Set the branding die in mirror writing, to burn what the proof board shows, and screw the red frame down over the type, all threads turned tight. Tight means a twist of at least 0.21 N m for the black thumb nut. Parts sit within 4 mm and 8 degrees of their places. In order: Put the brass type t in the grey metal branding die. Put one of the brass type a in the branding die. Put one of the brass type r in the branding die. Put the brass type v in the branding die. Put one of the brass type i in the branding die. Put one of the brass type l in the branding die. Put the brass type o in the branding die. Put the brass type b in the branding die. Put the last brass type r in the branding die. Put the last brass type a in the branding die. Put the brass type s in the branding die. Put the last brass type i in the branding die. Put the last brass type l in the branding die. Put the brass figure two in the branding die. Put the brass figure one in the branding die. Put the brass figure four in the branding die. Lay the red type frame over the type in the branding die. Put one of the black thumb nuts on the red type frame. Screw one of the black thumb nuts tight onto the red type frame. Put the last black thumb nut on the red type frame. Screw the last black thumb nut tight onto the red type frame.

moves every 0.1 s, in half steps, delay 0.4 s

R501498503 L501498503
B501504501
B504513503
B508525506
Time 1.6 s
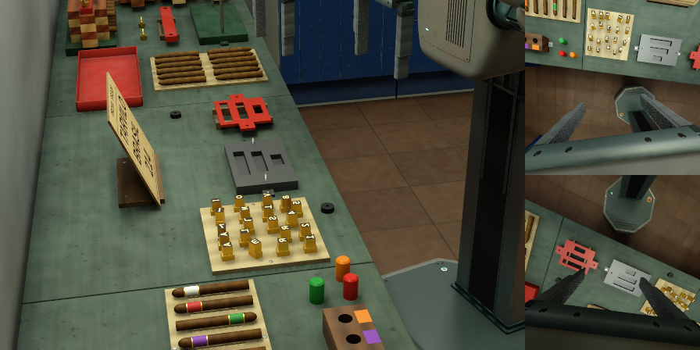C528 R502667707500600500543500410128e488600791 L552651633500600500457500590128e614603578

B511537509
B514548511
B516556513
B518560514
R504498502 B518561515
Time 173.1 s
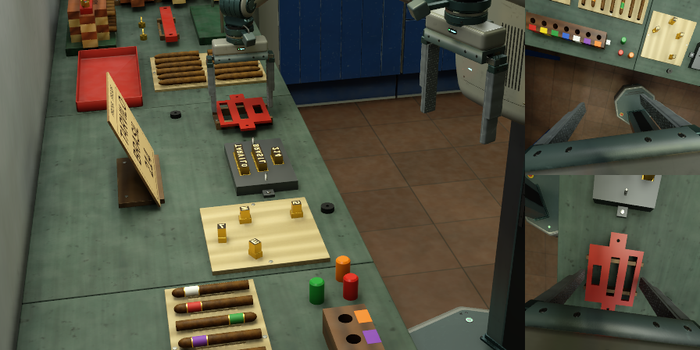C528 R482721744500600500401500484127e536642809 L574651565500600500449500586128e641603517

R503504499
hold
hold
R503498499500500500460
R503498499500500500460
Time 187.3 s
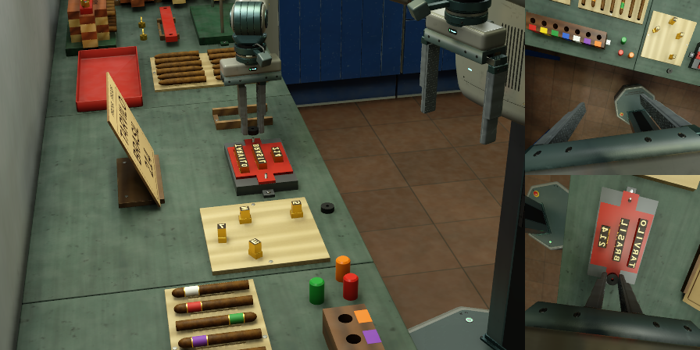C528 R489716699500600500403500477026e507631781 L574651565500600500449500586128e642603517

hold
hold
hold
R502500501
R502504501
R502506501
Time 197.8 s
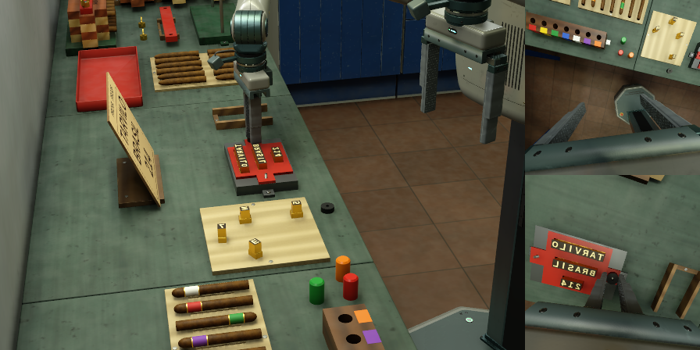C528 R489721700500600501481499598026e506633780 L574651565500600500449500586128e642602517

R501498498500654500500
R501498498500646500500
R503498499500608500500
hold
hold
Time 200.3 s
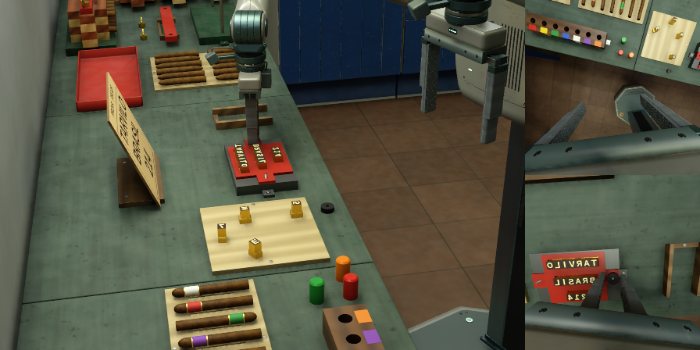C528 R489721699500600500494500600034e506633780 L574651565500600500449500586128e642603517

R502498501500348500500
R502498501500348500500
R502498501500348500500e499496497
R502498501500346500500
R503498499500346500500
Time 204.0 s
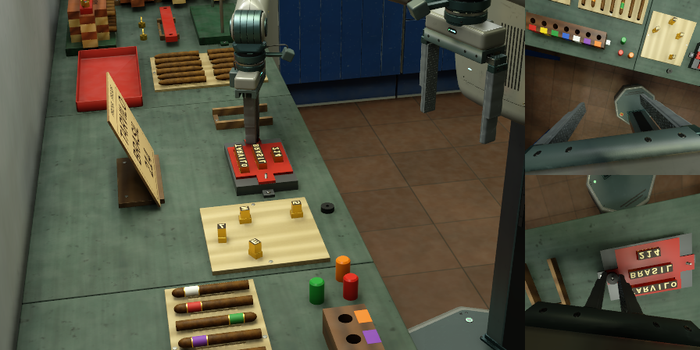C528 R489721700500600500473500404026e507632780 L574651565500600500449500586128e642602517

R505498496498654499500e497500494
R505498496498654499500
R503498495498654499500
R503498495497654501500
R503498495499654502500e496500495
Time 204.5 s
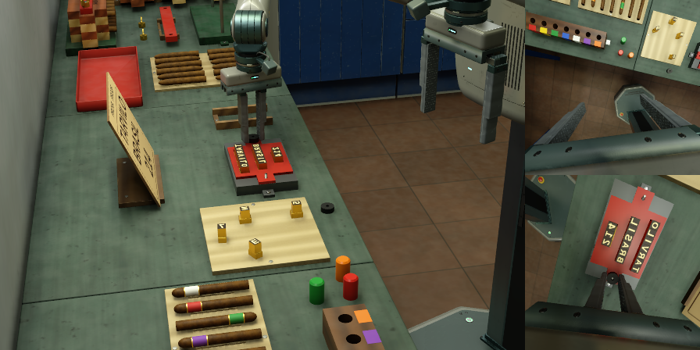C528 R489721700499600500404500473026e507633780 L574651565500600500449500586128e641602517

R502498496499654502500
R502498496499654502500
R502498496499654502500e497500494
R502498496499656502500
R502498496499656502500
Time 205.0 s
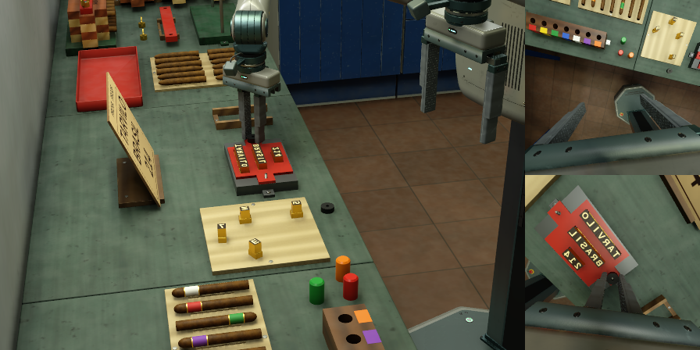C528 R489721700500600501427499569026e506633780 L574650565500600500449500586128e642602517

R502498496499654502500e497500494
R501498498500654500500
R501498498500654500500
R501498498500654500500e497502494
R501498498500646500500
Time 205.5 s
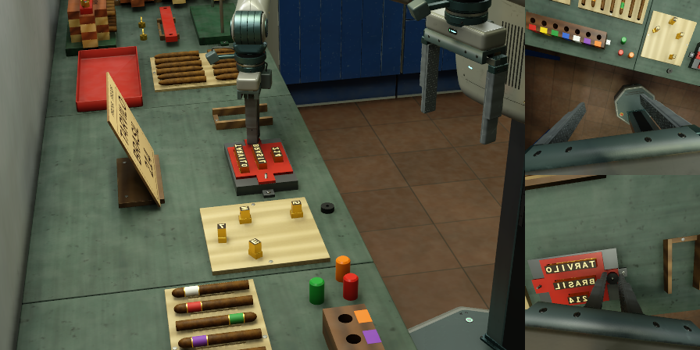C528 R489721700500600501522499598026e506633780 L574651565500600500449500586128e642602517

R503498499500608500500
R503498499500564500500
hold
hold
hold
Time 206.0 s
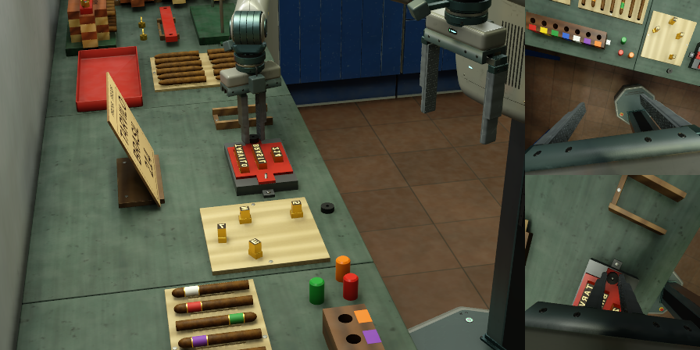C528 R489721699501600500594499533026e506634780 L574651565500600500449500586128e642602517

hold
R503498499500500500510
R503498499500500500508
R503498499500492500500
R502498501500454500500
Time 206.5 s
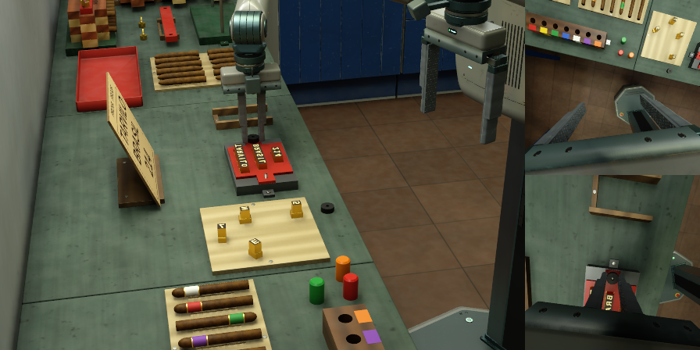C528 R489721699501600500599499515026e507634780 L574651565500600500449500586128e642602517

R502498501500410500500
R502498501500374500500e498498499
R502498501500358500500
R503498499499352502500
R503498499500348500500e498494499
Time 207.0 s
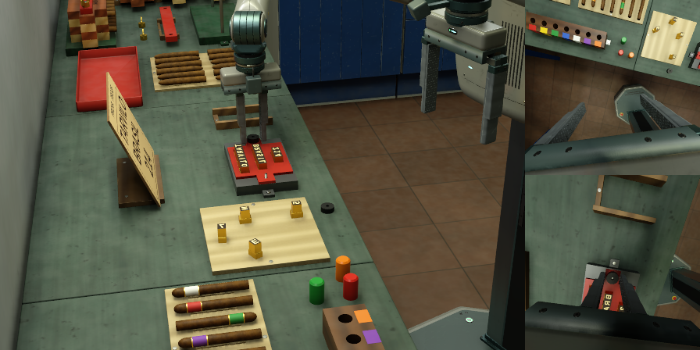C528 R489721699501600500596499526034e506634780 L574651565500600500449500586128e642602517

R502498501500348500500
R502498501500348500500
R502496501500348500500e497494496
R502498501500348500500
R502498501500348500500
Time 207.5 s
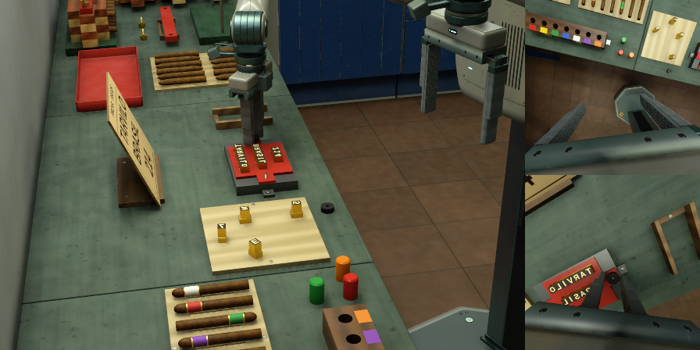C528 R489721699500600501534499594034e506634780 L574651565500600500449500586128e642602517

R503500499500348500500e498496499
R501498498500348500500
R501496498498348499500
R502498501500348500500e500496500
R502498501500348500500
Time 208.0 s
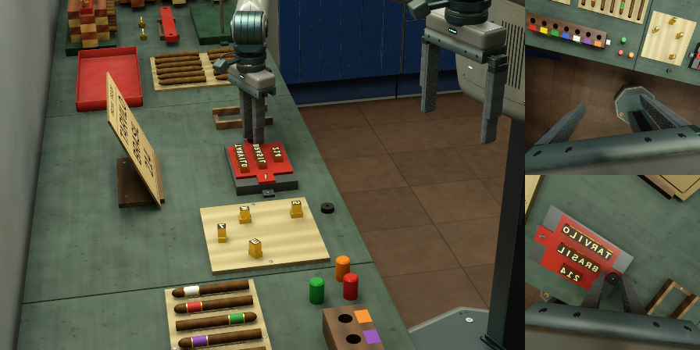C528 R489721699500600501437499578034e506633780 L574651565500600500449500586128e642602517

R502498501500346500500
R503496499500346500500e497496496
R503498499500348500500
R503498499500348500500
R502498501500348500500e497496494
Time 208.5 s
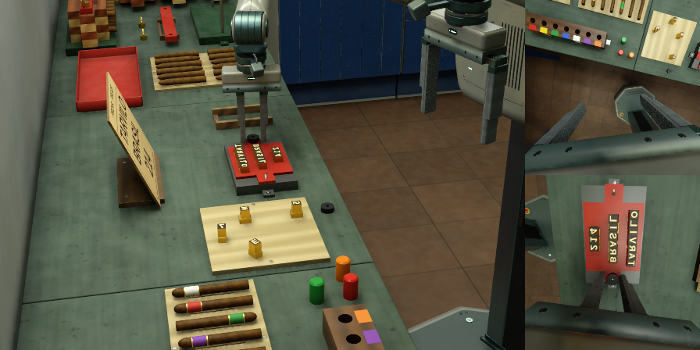C528 R489721699500600500401500487034e507633780 L574651565500600500449500586128e642602517

R502498501500348500500
R502498501500348500500
R503498499500348500500e497494494
R502498501500348500500
R503498499500348500500
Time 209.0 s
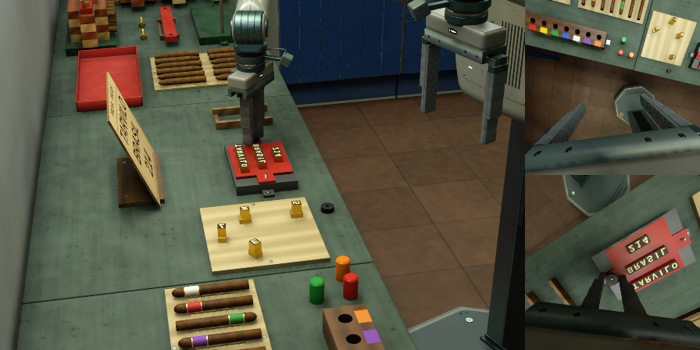C528 R489721699500600500461500408034e507633780 L574651565500600500449500586128e642602517

R502498501500348500500
R502498501500354500500e497494494
R502498501500392500500
hold
hold
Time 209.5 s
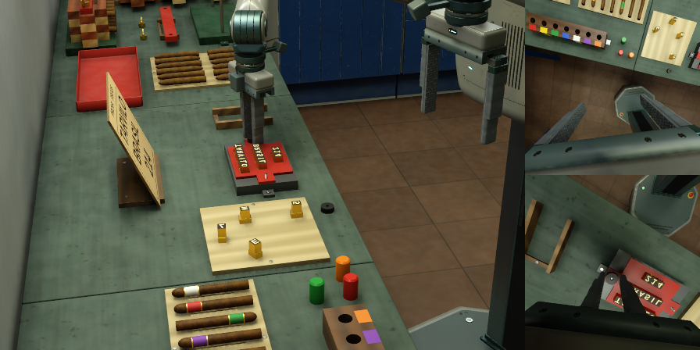C528 R489721699500600500558499419034e507632780 L574651565500600500449500586128e642602517

R504498502500492500465
hold
R504498500
hold
R504498500500500500500
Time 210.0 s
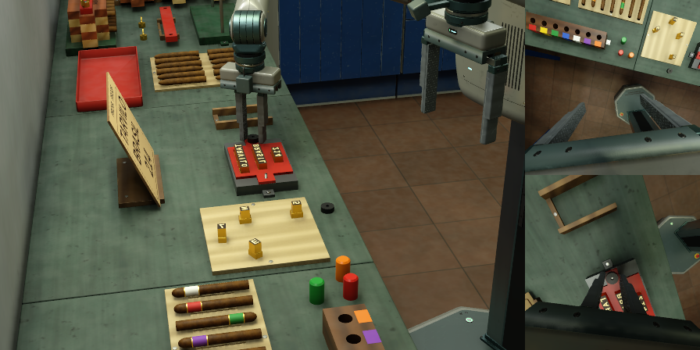C528 R489721699501600500593499463033e506631780 L574651565500600500449500586128e642602517

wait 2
R504498500500546500500
R504498500500592500500
R504498500500630500500
R504498500500644500500e497502496
R505498498500650500500
R505498498500652500500
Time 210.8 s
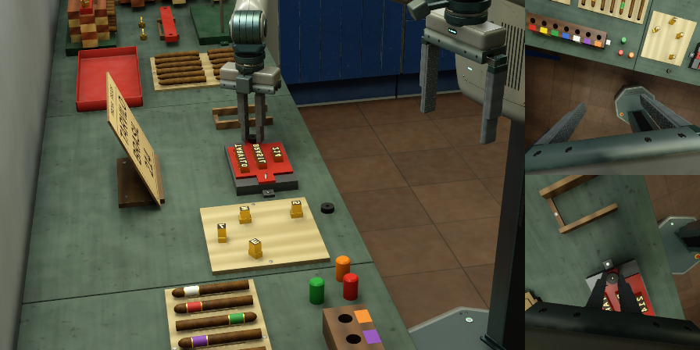C528 R489721699500600500592499460025e506631780 L574651565500600500449500586128e642602517

R505498498500654500500e497500496
R505498498500654500500
R506498497500654500500
R506498497500654500500e495500493
R506498497498654499500
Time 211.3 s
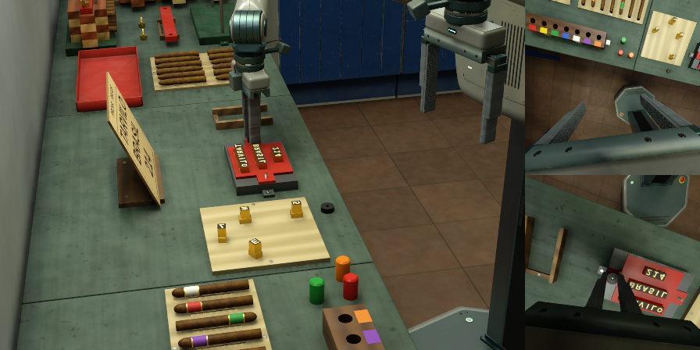C528 R489721700500600500524500403025e507632780 L574651565500600500449500586128e642602517

R505498496498654499500
R505498496498654499500e497502494
R505498496498654499500
R505498496498654499500
R503498495499656502500e495502493
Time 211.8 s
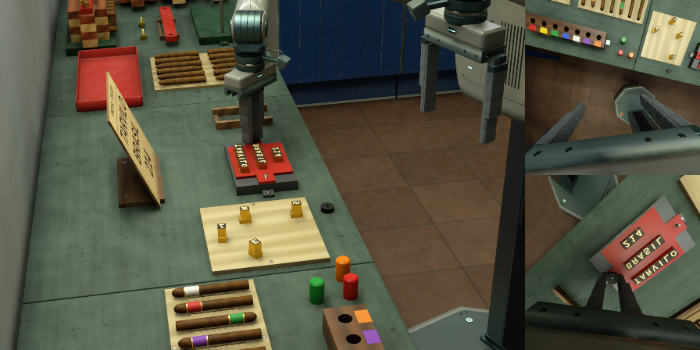C528 R489721700499600500429500429025e507632780 L574650565500600500449500586128e642602517

R503498495499656502500
R503498495499654502500
R503498495499654502500e497500496
R500498496499654502500
R500498496499654502500
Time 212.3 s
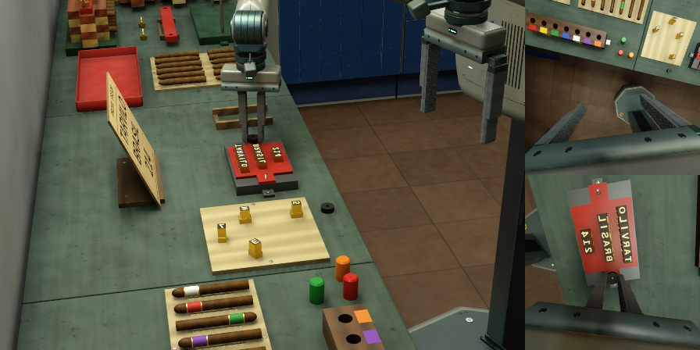C528 R489721700500600501403500524025e507633780 L574651565500600500449500586128e642602517

R500498496499654502500e497500496
R500498496499654502500
R499498497499654502500
R501498498502654501500e495500493
R501498498502654501500
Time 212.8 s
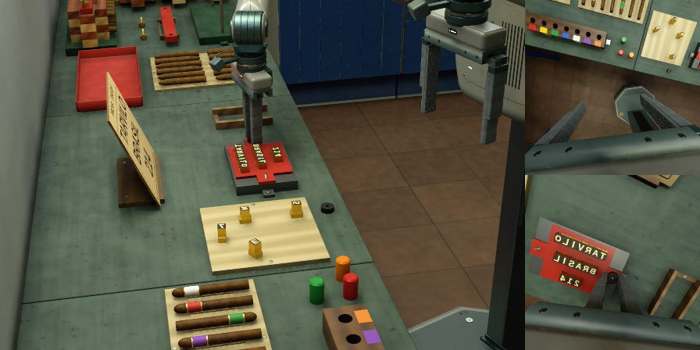C528 R489721700500600501471499596025e507634780 L574651565500600500449500586128e642602517

R501498498502656501500
R501498498502646501500
R503498499500608500500e497500494
R503498499500562500500
hold
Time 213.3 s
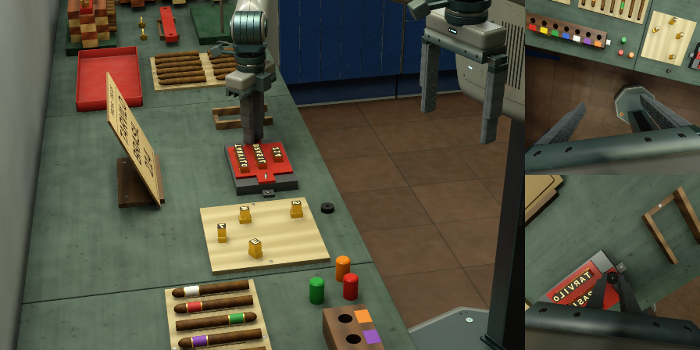C528 R489721699501600500567499574025e507634780 L574651565500600500449500586128e642602517

R503498499500510500500
hold
hold
hold
R503498499500500500510
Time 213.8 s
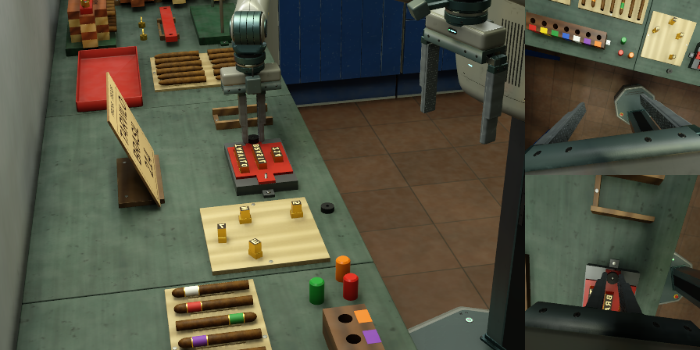C528 R489721699500600500599500517025e506634780 L574651565500600500449500586128e642601517

hold
hold
hold
R502498501500492500500
R502498501500456500500
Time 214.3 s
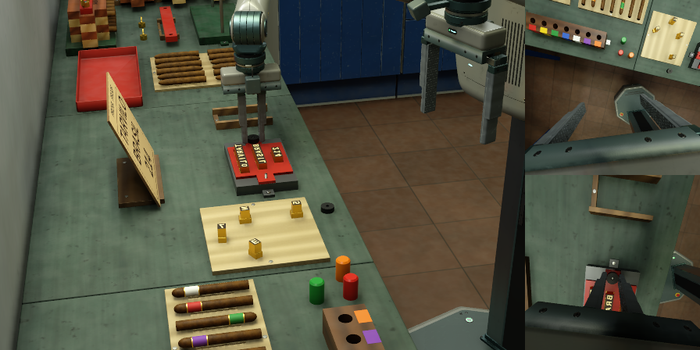C528 R489721699501600500599499515035e506634780 L574651565500600500449500586128e642601517

R502498501500414500500
R502498501500382500500
R502498501500366500500e497496496
R502498501499358502500
R502498501499356502500
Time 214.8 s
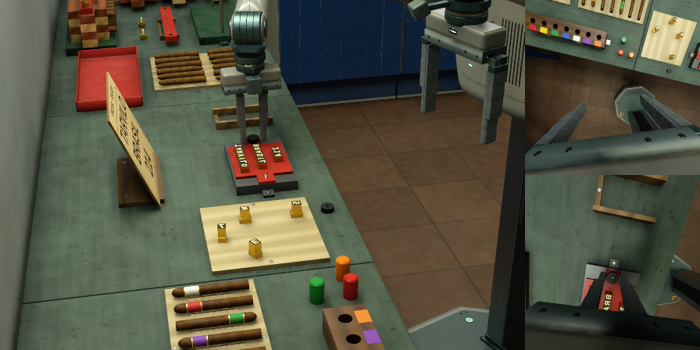C528 R489721699501600500597499526035e506634780 L574651565500600500449500586128e642601517

R502498501500354500500e498494499
R502498501500356500500
R503498499500356500500
R503498499500356500500e498494499
R503498499500354500500
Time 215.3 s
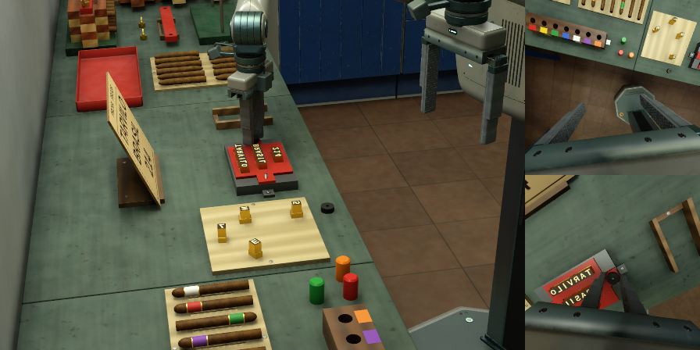C528 R489721699500600500539500592035e506634780 L574651565500600500449500586128e642601517

R502498501500354500500
R502498501500354500500e497496496
R502498501500356500500
R502498501500356500500
R503498499500356500500
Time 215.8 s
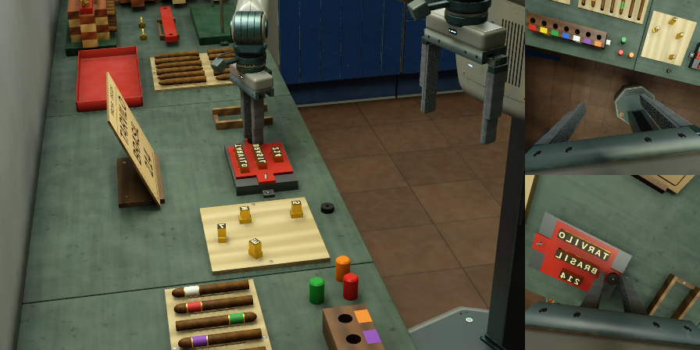C528 R489721699500600500445500584035e506633780 L574651565500600500449500586128e642601517

R503498499500356500500e500496500
R503498499500356500500
R503498499500354500500
R503496499500354500500e497494496
R502498501500354500500
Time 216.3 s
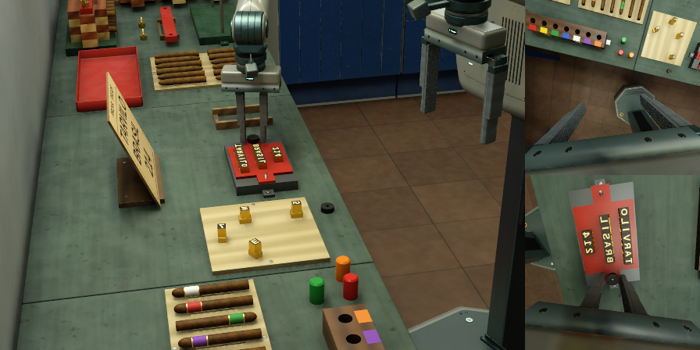C528 R489721699500600500400500501035e506633780 L574651565500600500449500586128e642601516

R502498501500356500500
R502500501500356500500e497496496
R502498501500356500500
R502498501500356500500
R502498501500356500500e497494496
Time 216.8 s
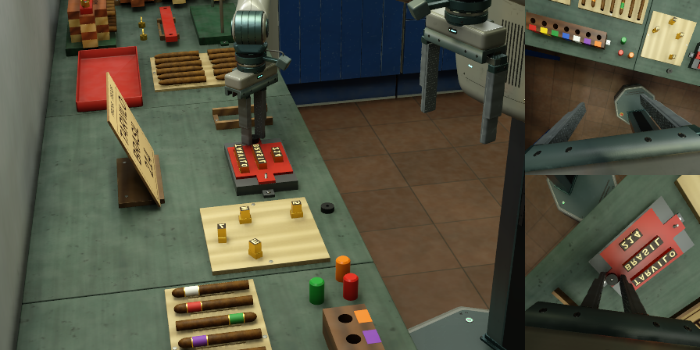C528 R489721699500600500443500418035e506632780 L574650565500600500449500586128e642601517

R502498501500354500500
R503498499500362500500
R503498499500398500500
hold
R502498501500474500500
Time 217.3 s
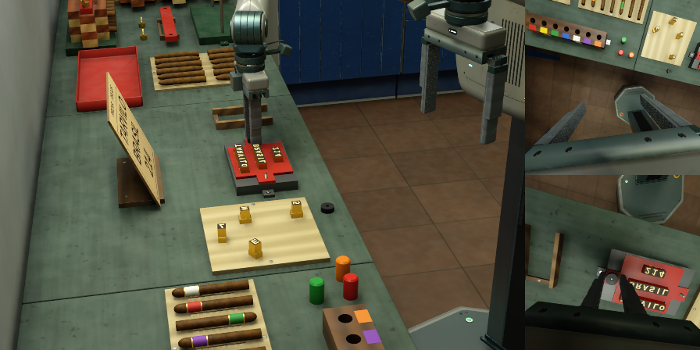C528 R489721699500600499536499407035e507632780 L574651565500600500449500586128e642601517

R502498501500492500465
hold
R505498498500500500500
hold
hold
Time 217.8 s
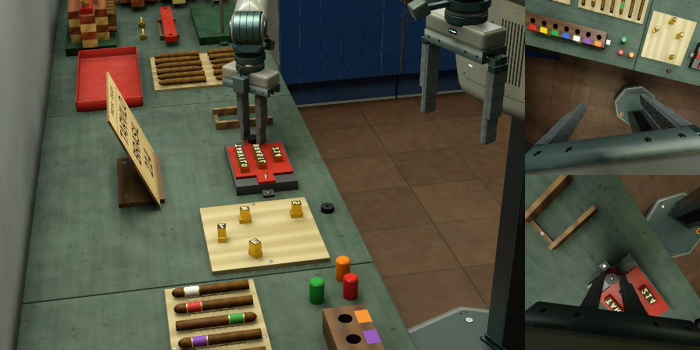C528 R489721699501600500579499439034e506632780 L574651565500600500449500586128e642601517

hold
R505498498500544500500
R505498498500588500500e497496496
R505498498500624500500
R505498498500640500500
R505498498500646500500
R505498498500648500500e497500496
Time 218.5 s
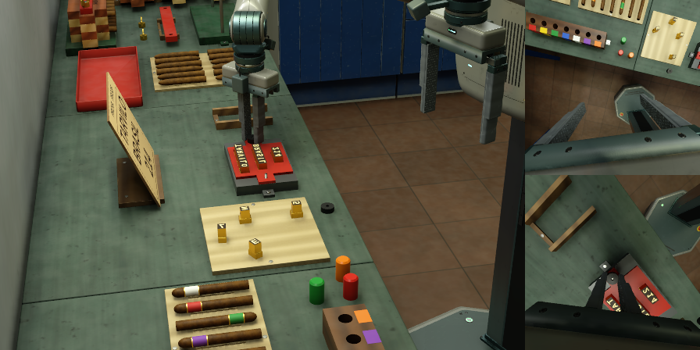C528 R489721700500600500573499432025e506632780 L574651565500600500449500586128e642601517

R505498498500648500500
R504498497500648500500
R505498496500648500500
R505498496500648500500e496500495
R505498496500648500500
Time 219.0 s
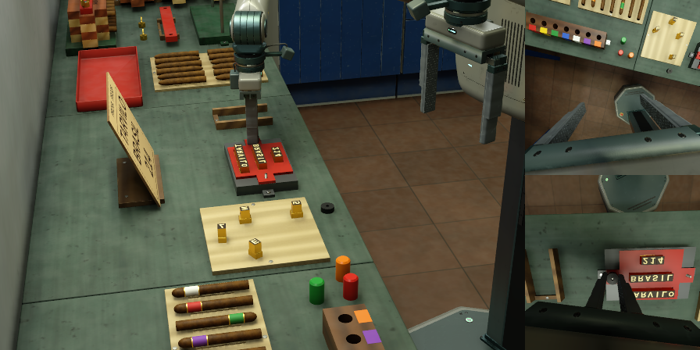C528 R489721700500600500489500401025e507632780 L574651565500600500449500586128e642601517

R505498496500650500500
R505498496499650502500
R505498496499650502500e497500494
R503498495499648502500
R503498495499648502500
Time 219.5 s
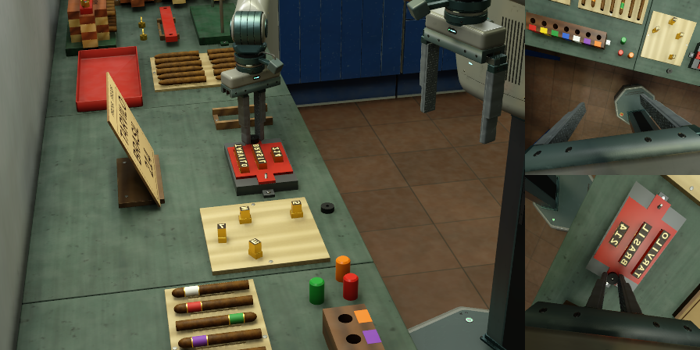C528 R489721700500600500411500454025e506632780 L574651565500600500449500586128e642601516

R502498496499648502500
R502498496499648502500e497502494
R502498496499648502500
R502498496499650502500
R502498496499650502500e498502495
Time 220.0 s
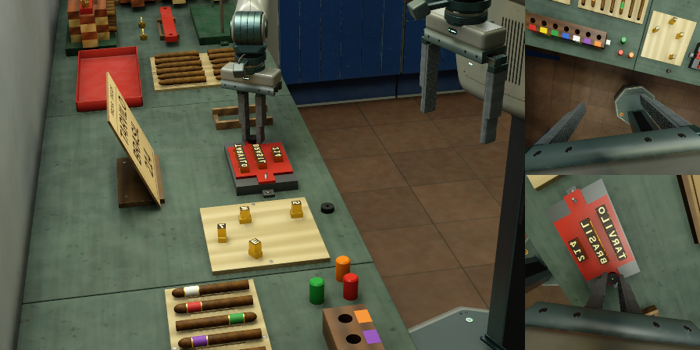C528 R489721700500600501413500549025e506633780 L574651565500600500449500586128e642601516

R502498496500650500500
R502498496502648501500
R502498496502642501500e496500495
R501498498502604501500
R501498498500562500500
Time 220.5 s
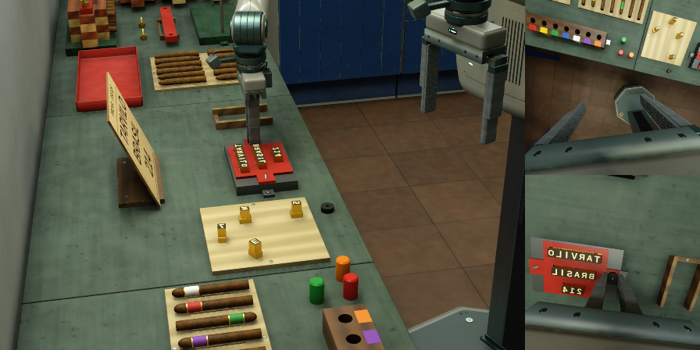C528 R489721700500600500494500600025e506634780 L574651565500600500449500586128e642601516

hold
hold
hold
hold
R501498498500504500510
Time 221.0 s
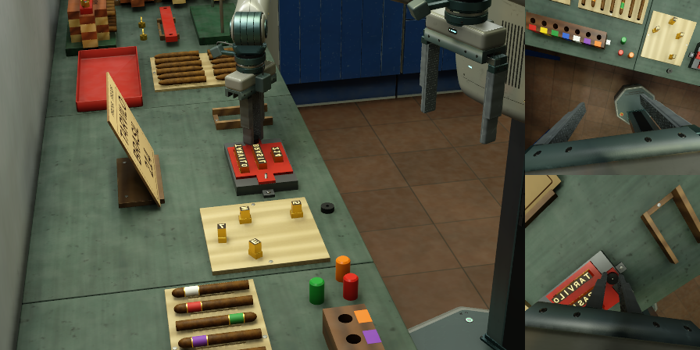C528 R489721700500600501561499579025e506634780 L574651565500600500449500586128e642602517

hold
R503498499
hold
R504496502
R502488501
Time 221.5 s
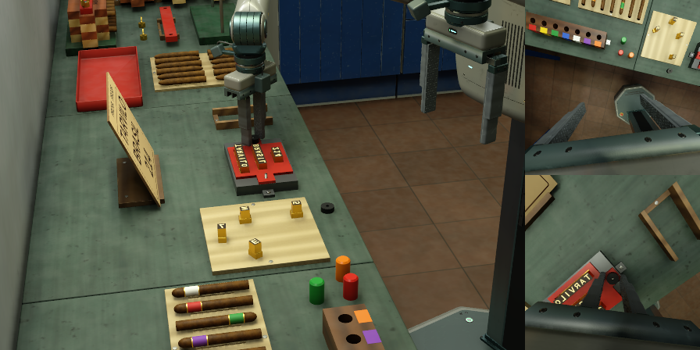C528 R489721699501600500564499577035e506634780 L574651565500600500449500586128e642602517

R502480501
R503468499
R504462497499498502503
R508464489499494502500
R515470476500486500500
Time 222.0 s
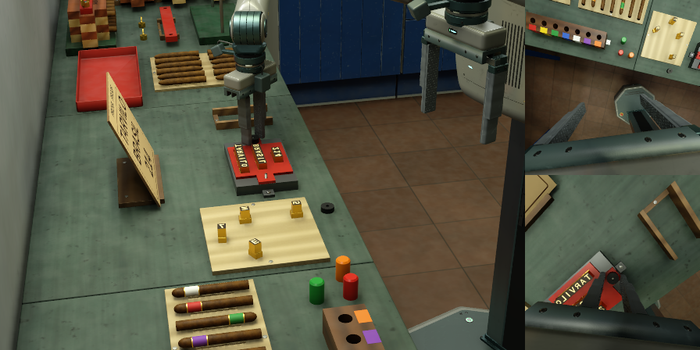C528 R489721699501600500564499576035e506634780 L574651565500600500449500586128e642602517

R530478452500472500500
R544484426500456500500
R560490396500438500500e443480398
R571492375500424500500e436476373
R580494361500416500500
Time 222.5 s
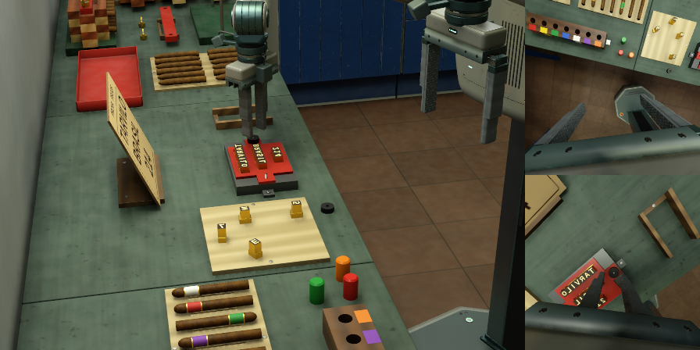C528 R490715697500600500561500579038e506632780 L574651565500600500449500586128e642602517

R584496354500414500500
R587500354500412500500
R587502354500412500500e456490323
R587504354498412499500e469492320
R583504356498414499500
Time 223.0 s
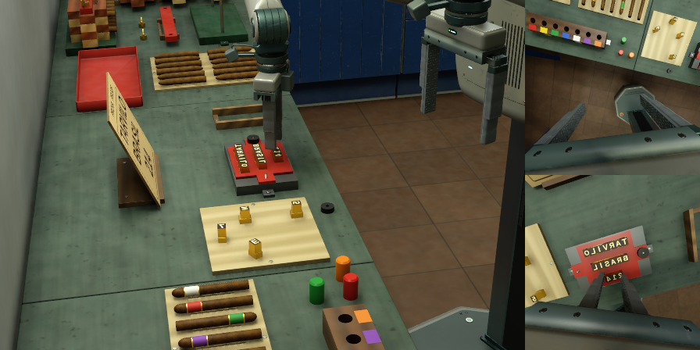C528 R502713676500600501521499598038e497628761 L574651565500600500449500586128e642602517

R577508367498420499500
R568510384498430499500
R552514414498448499500
R535516442498464499500
R521526468
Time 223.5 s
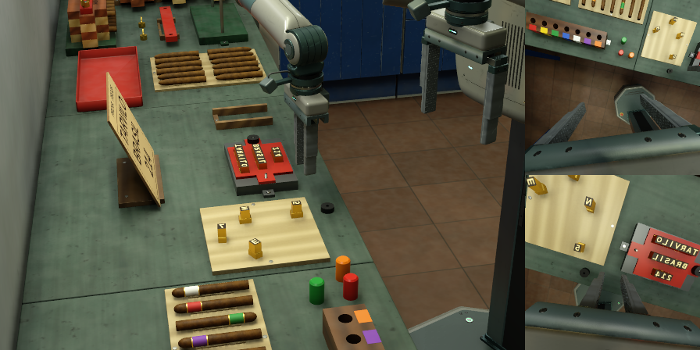C528 R519714647499600501462499593038e488626727 L574651565500600500449500586128e642602517

R510534485498490499500
R505536496e500520487
R502530501e500516496
hold
hold
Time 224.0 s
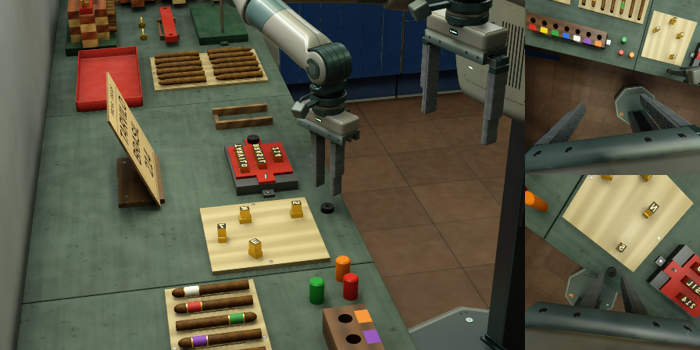C528 R527718633500600501436499577038e489629705 L574651564500600500449500586128e642602517

R501500503
hold
hold
hold
hold
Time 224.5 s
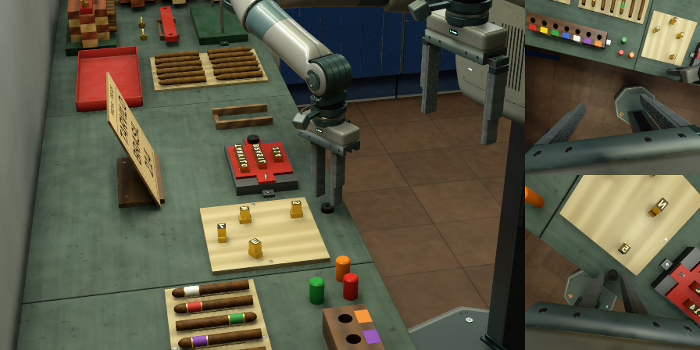C528 R527722632500600500435500576038e489632704 L574651564500600500449500586128e642602517

R500500504
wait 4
R501508503
R501516503
R501526503
R501528503
R502524501
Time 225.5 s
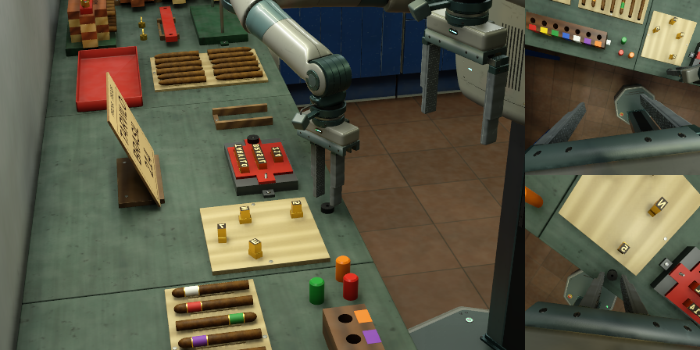C528 R527723633500600500435500576038e489632704 L574651565500600500449500586128e642602517

R502518501
hold
hold
hold
R499500502497500501462
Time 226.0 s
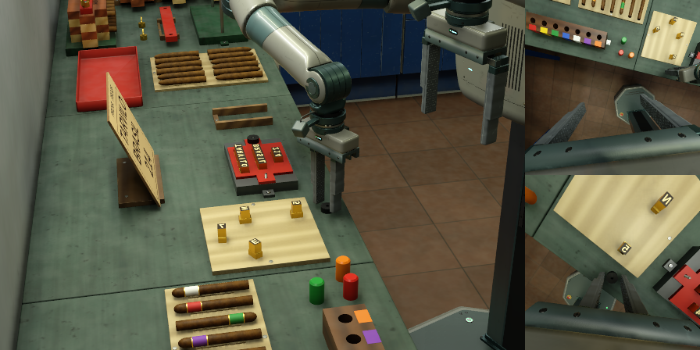C528 R527727633500600500435500576038e489635704 L574651565500600500449500586128e642602517

hold
hold
R501498503500500500500
hold
hold
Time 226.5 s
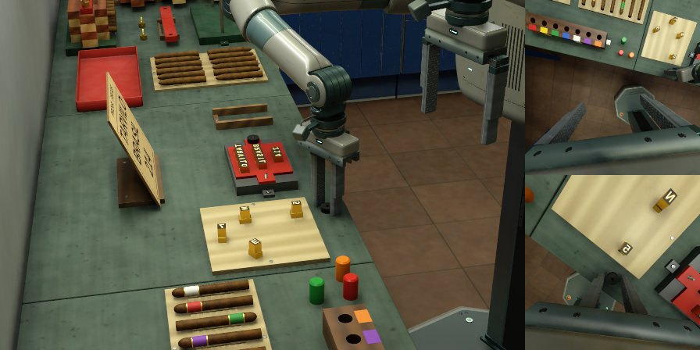C528 R527728632500600500435500576033e489636704 L574651565500600500449500586128e642602517

hold
R501480503
R501458503
R501436503
R501426503500498500500
R494436506500490500500
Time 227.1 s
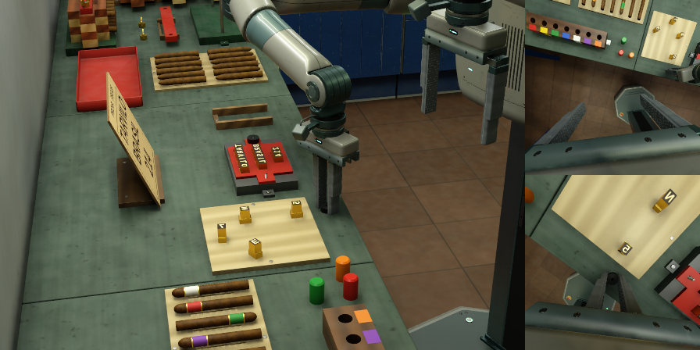C528 R527728633500600500436500576025e489636704 L574651565500600500449500586128e642602517

R485452515500478500500e500464525
R467468528500456500500
R450478544500434500500
R432484555500412500500
R422486565500398500500
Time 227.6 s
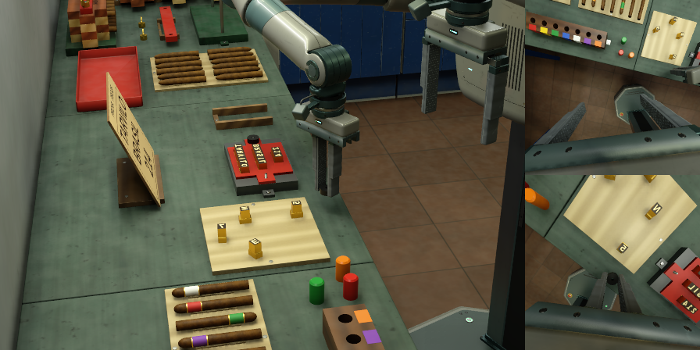C528 R527717633500600500433500575025e489630706 L574651565500600500449500586128e642602517

R416490569500388500500e501502596
R412492571500384500500e505502593
R415496570502386501500e507504585
R420500566502392501500e508504579
R433504557502408501500
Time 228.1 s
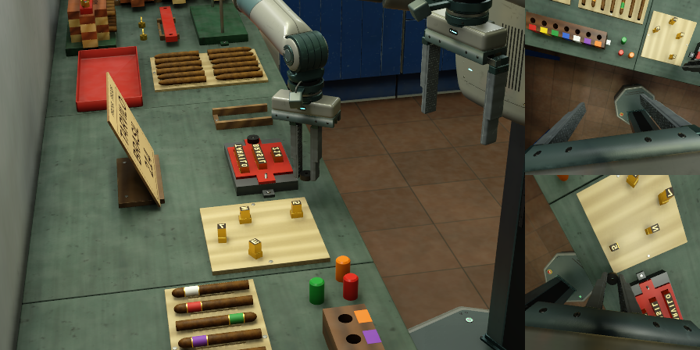C528 R515713641500600499406500533025e488627718 L574651565500600500449500586128e642603517

R450510544500430500500
R467514528500454500500
R483520516499474502500
R494520506
R499518502
